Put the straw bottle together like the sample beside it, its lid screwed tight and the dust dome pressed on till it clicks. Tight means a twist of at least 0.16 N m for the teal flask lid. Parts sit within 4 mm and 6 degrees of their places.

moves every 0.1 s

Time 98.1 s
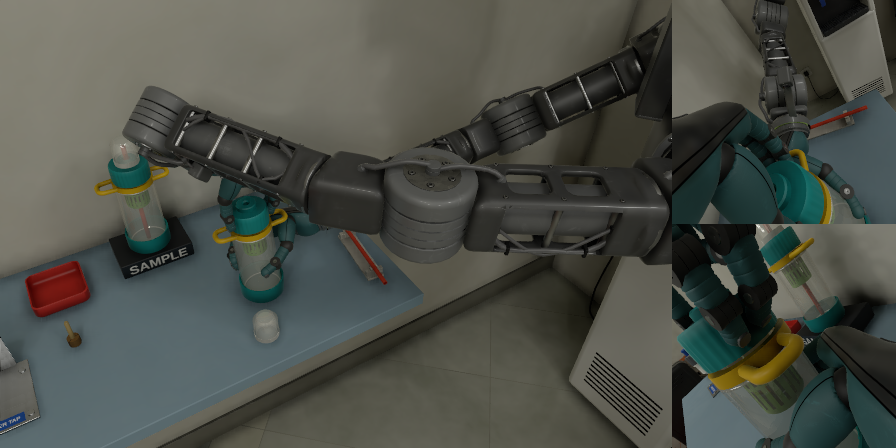C540 R460659422458534416411501545047t518513624i520574625m504577625r488580621e582638496 L463635428501600502425502434054t515495624i523427625m506424625r490457556e522593378

hold
hold
L500500500500500500500
hold
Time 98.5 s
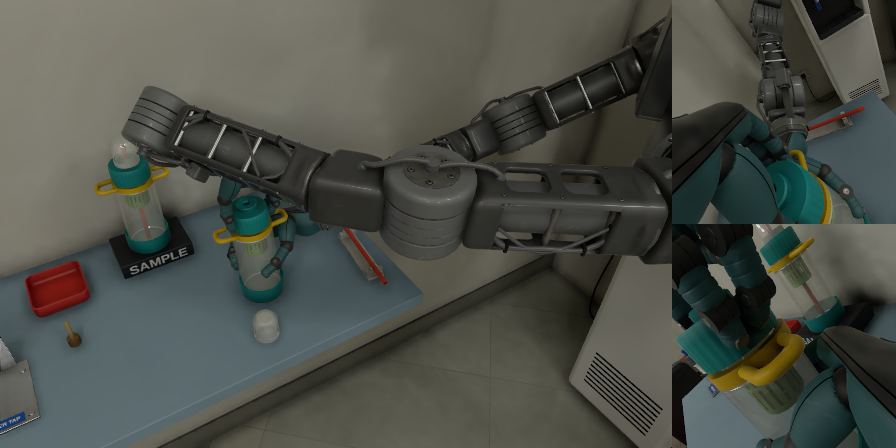C540 R461659422458534416411501545047t517513624i520574625m504577625r488580621e582638496 L464635428502600502424503435054t515495624i523427625m506424625r490457556e522593378

Rt494527495 L500500500
hold
Lt498473497i499514497m500513496
L499500500499498501500t499488500i500506499m500506499
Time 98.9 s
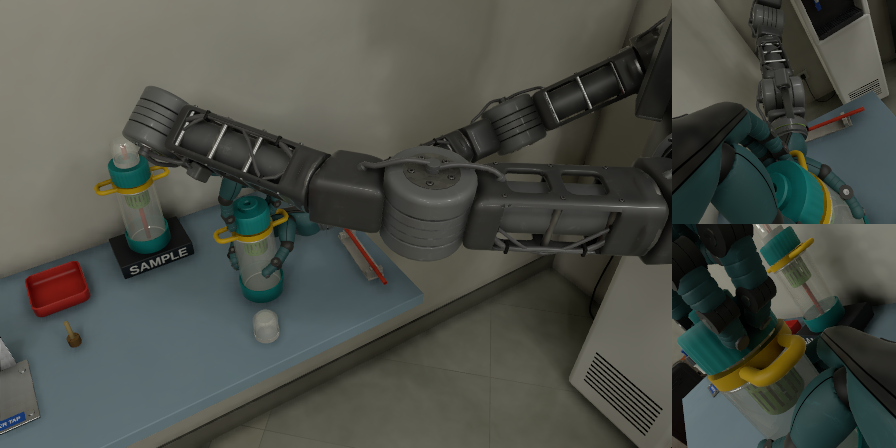C540 R461659422458534416411501545047t516513624i520574625m504577625r488580621e582638496 L464636428502600502424503435054t515495624i524427625m506424625r490457556e522593378

L498500499499495501500t500501500i500499500m500499500
R502501499 L497501499499487501500t500503500i499498500m500498500
L498501499499477501500t500505500i499496500m500496500
L499502499499464500500t499507500i499486500m500488500r500501503
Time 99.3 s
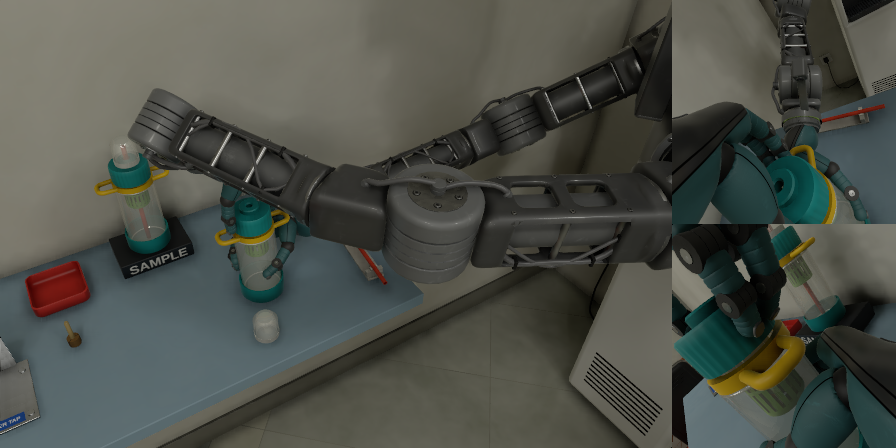C540 R461659422458534416411501545047t514513623i521573624m504577625r488580621e582638496 L463635428500600500442500419064t515499625i524421626m506420625r490457556e522594370

L500503500499452500500t500503500i499486500r500501505e512502439
L500503500500446500500t500497500i500489499m500494500r500501505
L500502500501446500500t500493500i500498500r500501506e519491448
Re499502501 L499502500501449499500i500502500r500501505
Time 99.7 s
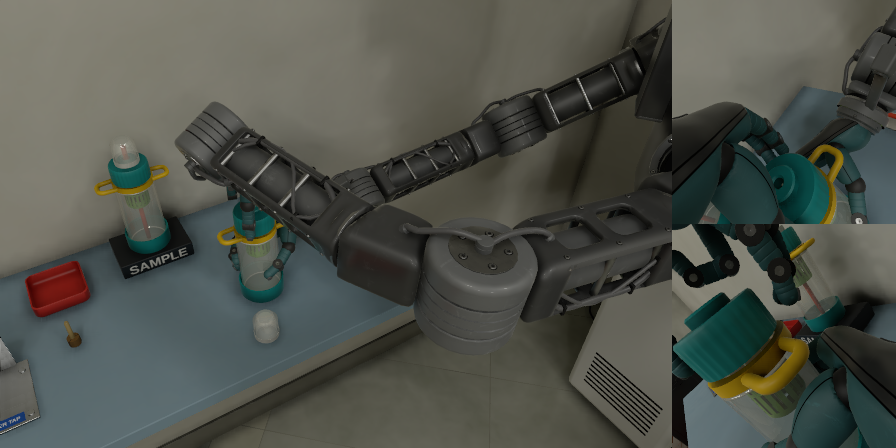C540 R461659422457534416411500545047t513513623i521572624m504577625r488581621e582639496 L462636428500600500513500401072t515497625i523409625m506411626r490459563e529593346

Rt500528496i500484497 L499501499501454499500r500501504
L499500499500457500500
L499502499500459500500
L499500500500459501500
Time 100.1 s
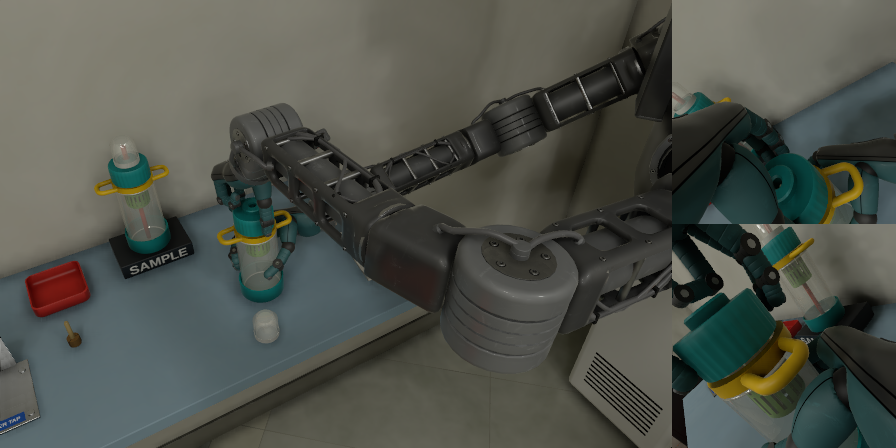C540 R461659422457534416411500545047t513512624i521572625m504577625r488581621e582639496 L462636428500600500568500427070t515495625i523410625m506411626r490460566e534587338

L499500499500458500500e500487503
Rt501529495 L499500499500457500500
L499500498499456501500e493487517
L499501498499452501500
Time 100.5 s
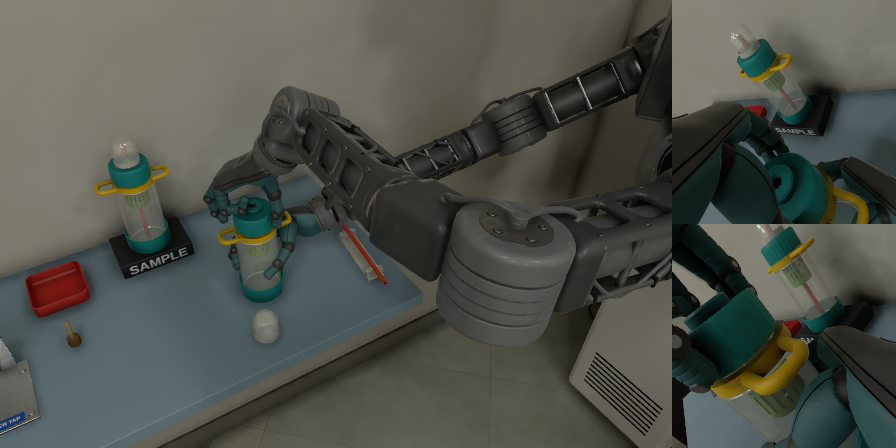C540 R461659422457534416411500545047t513513624i521572625m504577625r488581621e582639496 L462636427499600500598501482070t514496624i523410625m506411626r490460566e533582341

L499499498499447501500t501499500e486488536
R500500500 L499499498499445500500
Rt502528496 L499499499499444500500
L500500498498444500500e487497552
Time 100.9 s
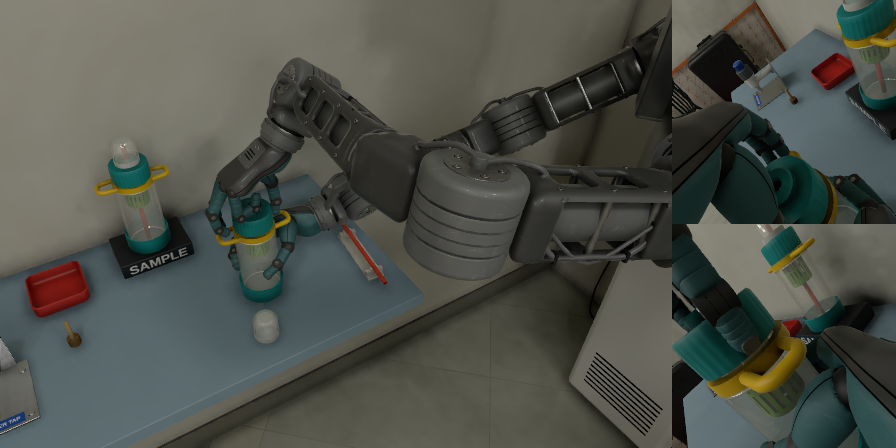C540 R461659422458534416411500545047t514513624i521573625m504577625r488580621e582638496 L461636427499600501582500558071t514497624i523410625m506411626r490460566e527579357

L501499499498444500500t502499500i501502500m500502500
L501499499498444500500t501499500i501505500m500505500e494500553
L502501499499444500500t501499500e498495555
L502499500499452500500i500505500m500505500e501497547
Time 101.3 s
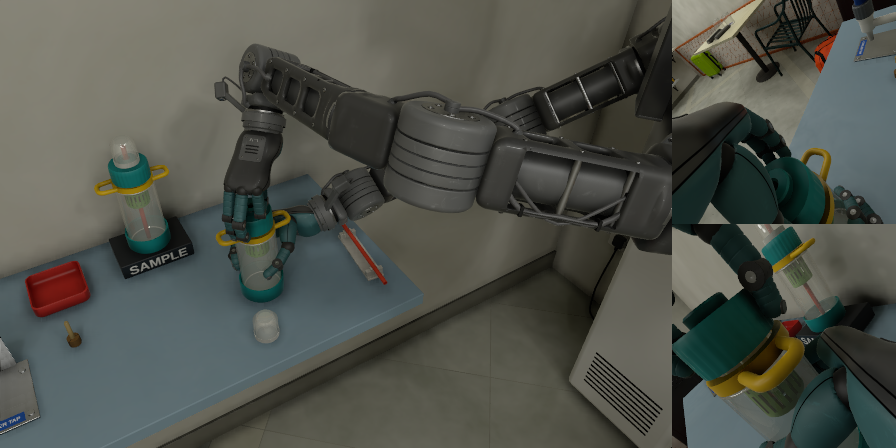C540 R461659422458534416411500545047t515512624i521573625m504577625r488580621e582638496 L462636426499600500524500597068t514498624i524415625m506415626r490460566e523578379

L501498500499463500500i500505500m500505500e502501537
L501500500499476500500i500505500m500505500
L501500500500487500500i500505500m500505500
L501501500500495500500i500505500m500506500
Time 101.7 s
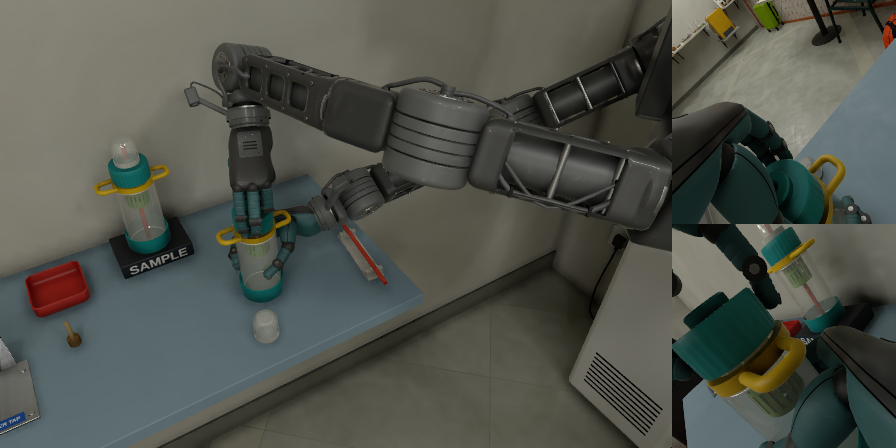C540 R461659422457534416411500545047t514512624i521573625m504577625r488580621e582638496 L463636426500600499484501599061t515497624i524421625m506422626r490460566e524579389

Li500505500m500506500
Li500505500m500500499
Li500505500
Lt501495500i499501499m500503499
Lt501483500i499506499m500509499r500500498
Rt502529495r500495500 Lt502473498i498512497m500513497r500500497
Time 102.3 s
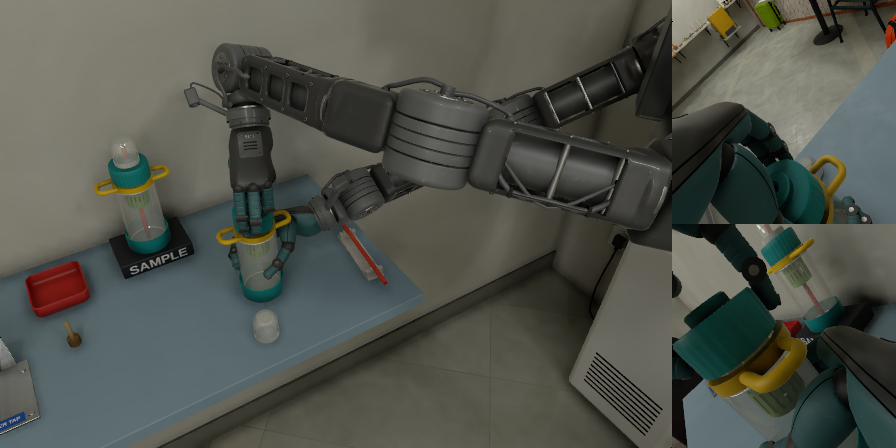C540 R461659422457534416411500545047t514512624i521573625m504577625r488580621e582638496 L463636426500600499484501599057t515496624i524425625m506424625r490460565e524579390

Lt502468497i499515497m500515496r500500497
Lr500500497
Lt501468496i498516497m499516495r500500497
Lr500500497
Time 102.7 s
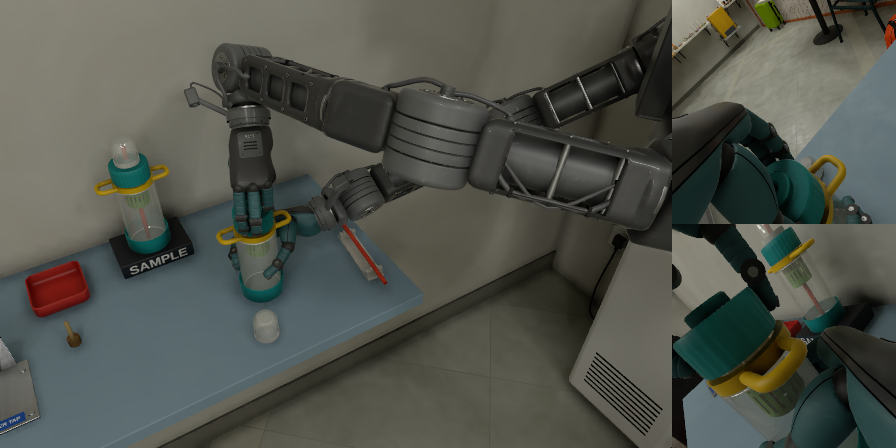C540 R461659422457534416411500545047t515513624i521573625m504577625r488580621e582638496 L463636426500600499484501599055t515495624i524426625m506424625r490460561e524579390

Lr500499497
L500500500500505500500
L500500500500513500500r500499497
L499501499500524499500e501487483
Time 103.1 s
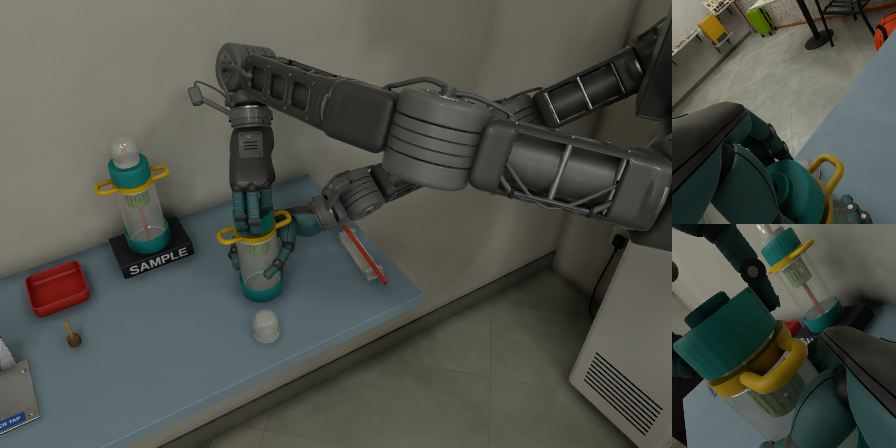C540 R461659422457534416411500545047t514513624i521573625m504577625r488580621e582639496 L463636427499600499492501600055t515495624i524426625m505424625r490459558e524578388

L499501499501534499500
L499502500501542499500r500499499
L500502500501549499500e505486457
L500503500501552499500
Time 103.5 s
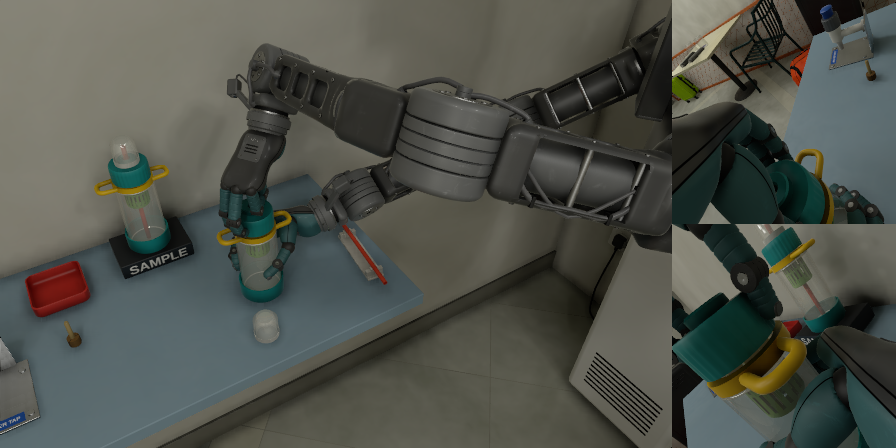C540 R461659422457534416411500545047t514512624i521573625m504577625r488580621e582639496 L462635427499600500550500587055t516495624i524427625m505425625r490458556e525572374

L501503500501553499500
Rt504529495i499484496 L501504501501553499500t498468496m501515496r500499500e510500451
L502504501501554499500e512503452
L502504501501554499500e513509454
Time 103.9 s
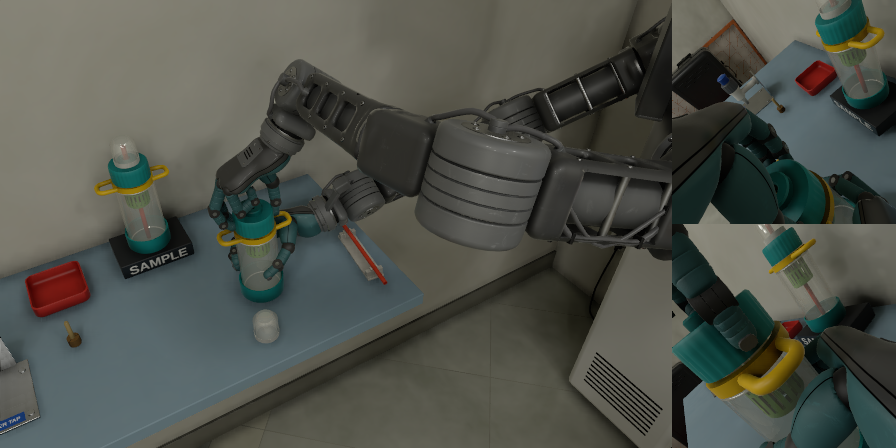C540 R461659422457534416411499545047t514512624i521572625m504576625r488580621e582639496 L461635428499600500596501527055t516495624i524426625m506425625r490457556e530571354

L502504501501554499500e512514460
L502505501501550499500e510516468
L503505500501545499500e507516477
L502504499501541499500e504515485
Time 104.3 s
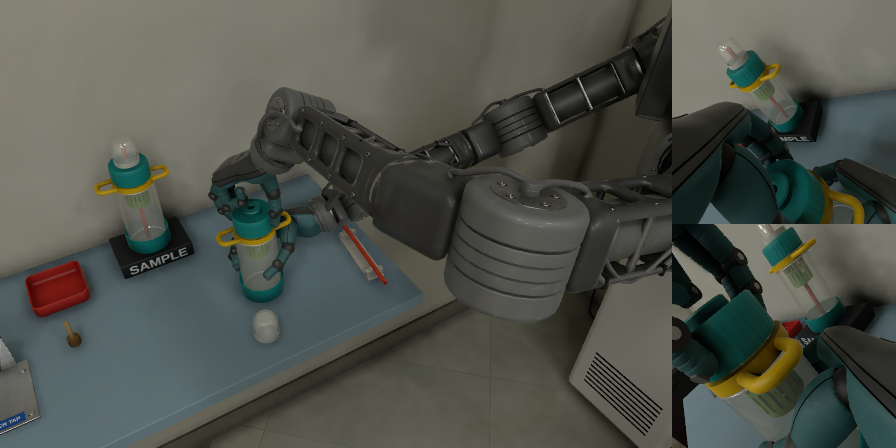C540 R461659422457534416411499546047t515512624i521572625m504576625r488580622e582639495 L461635428499600500590501456055t515495624i524426625m507424625r490457556e534576341

L501504499501538499500e501514492
L501504499501534499500
L501504498500525499500
L500504498500518499500
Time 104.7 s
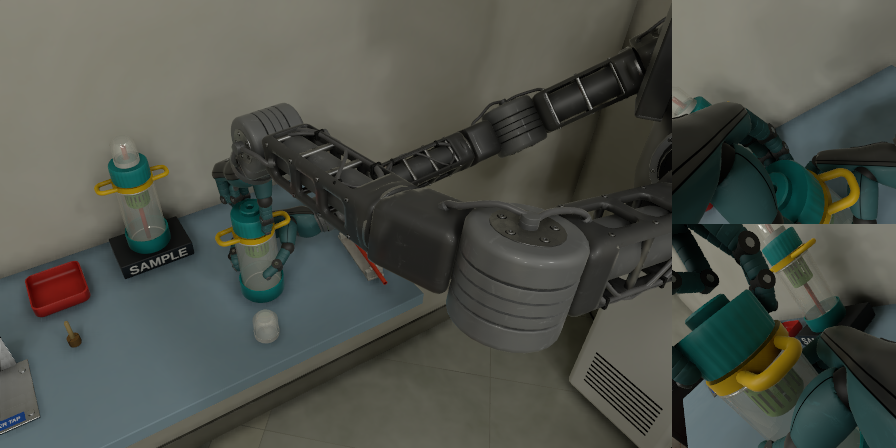C540 R461659422457534416411500545047t516513624i521573625m504576625r488580622e582639496 L462635429499600501559502420055t514495624i524427625m507424625r490457556e534582338

L500504498500515499500
L500504498499514499500
L500504499499514499500
L500503499499515499500
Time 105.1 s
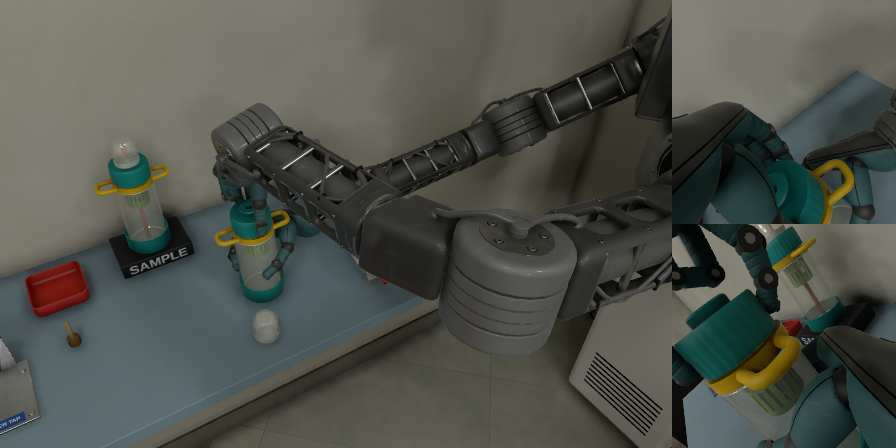C540 R461659422457534416411500545047t516513624i521573625m504576625r487580622e582639496 L462635429499600501541502409055t514495624i524427625m507424625r490457556e533584340

Rt501528495m501491498r500494499 L500503498500515499500
L500503498500514499500
L500503498499514499500e495503509
L500503498499514499500
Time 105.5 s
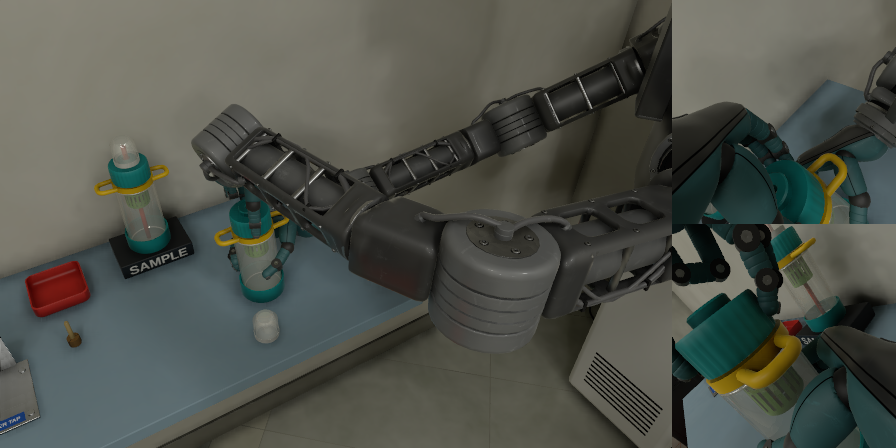C540 R461659422457534416411500545047t516513624i521573625m505576625r487580621e582638496 L462635429500600502523502403055t514495624i524427625m507424625r490457556e531586343

L500503498500514500500
Rt499528495i499483496r501495499 L500503498500514500500
L500503498499515499500
L499503499499515499500
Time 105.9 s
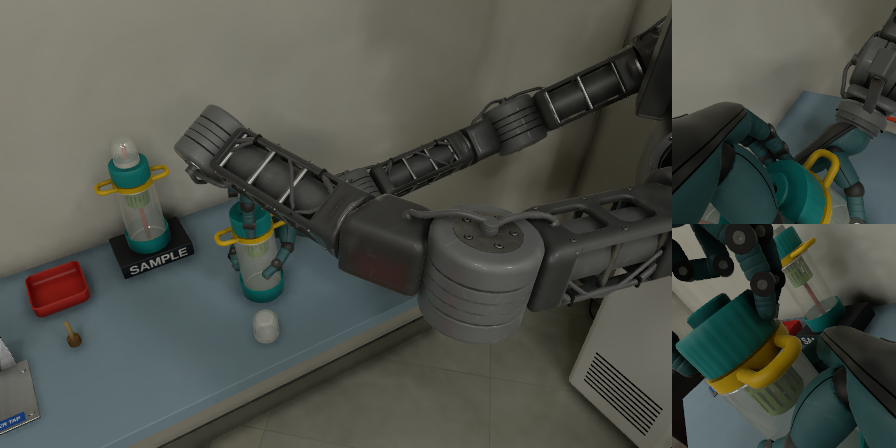C540 R461659422457534416411500545047t516513624i520573625m505576625r488580621e582638496 L463635429500600502499502400055t514495624i524426625m507424625r490457556e529588347

L499503499499514500500
L500503498499514500500e495500514
L500502498499514500500
L499502498499514500500
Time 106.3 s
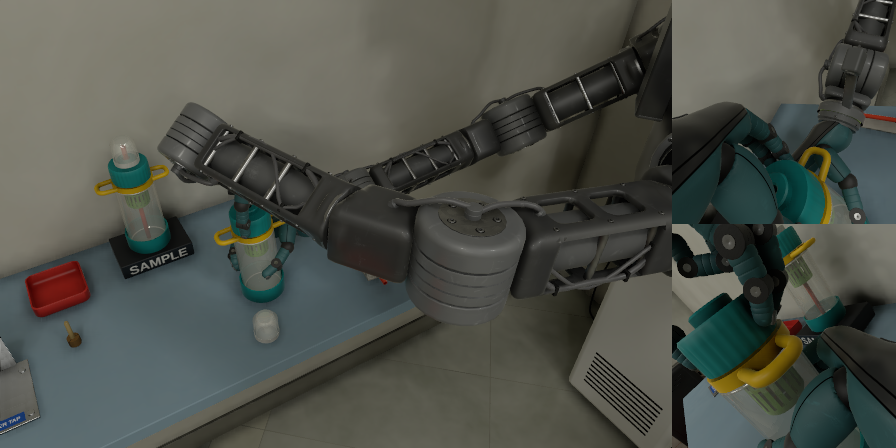C540 R461659422457534416411500545047t516513624i520573625m505576625r488580621e582638496 L463635429500600502478502402055t515495624i524426625m507424625r490457556e527589352

L499502498499514500500
L499502498499515500500
L499502498499515500500
L499502498499514500500
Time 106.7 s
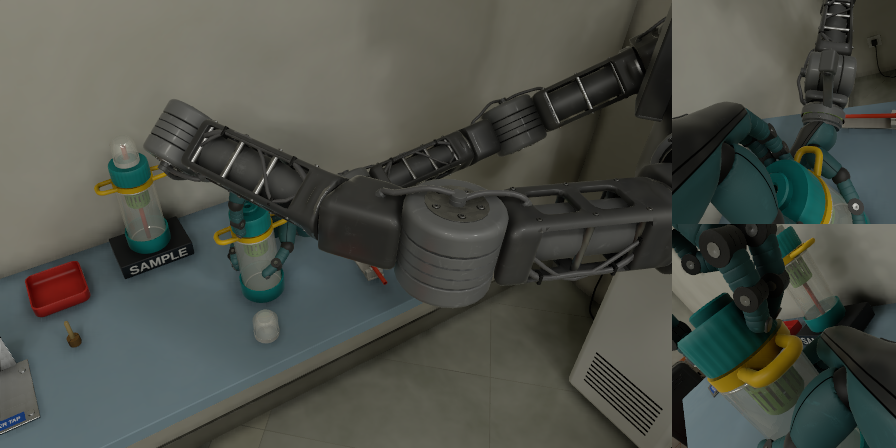C540 R461659422457534416411500546047t516513624i520573625m505576625r488580621e582638496 L463636429500600502458502409055t516495624i524426625m506424625r490457556e524590359

Rt498527495m500491498 L499502498499514500500
L499502498499514500500
L499502499499511500500
L499502499499507500500t495469496i499515497m500516495
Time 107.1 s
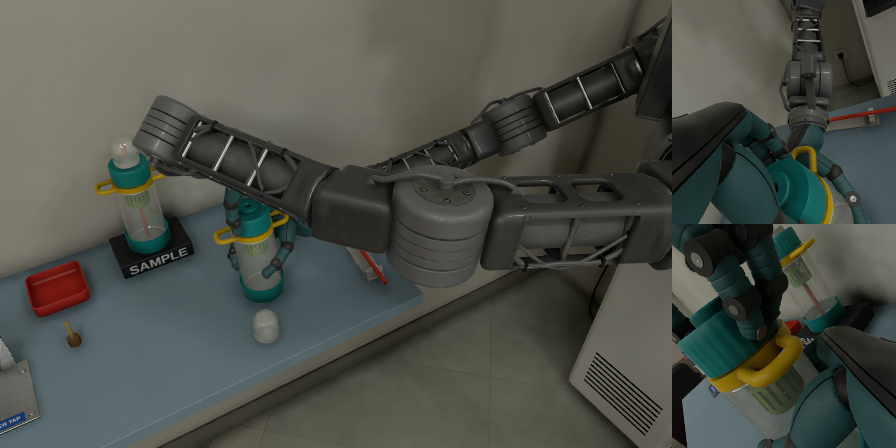C540 R461659422457534416411500546047t516513624i520573624m505576625r488580621e582638496 L463636429501600502443502418055t518495624i524426626m506424625r490457556e523591366

L499501498499505500500
L499501498499505500500
Rt497527495 L499501498499506500500
L499501499499505501500t493469496
